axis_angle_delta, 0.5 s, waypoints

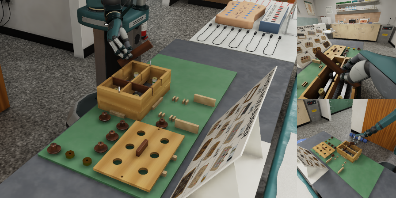R 517 434 165, 0 66 -75, 100 -3 -3, 1, tips 16 40 125, 24 55 126, 6 56 125. Base. Camera 1475 983 664, -76 -37 -53, -45 89 3

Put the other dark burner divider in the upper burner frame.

position: 0.0 -0.3 -0.5; rotation: 0.57 -0.69 -0.45 1.1; gripper: 0.0; thumb: 0.2 0.8 -0.3; index: -0.1 -0.4 -0.1; middle: 0.0 -0.3 -0.1
base: -0.1 0.0 0.0
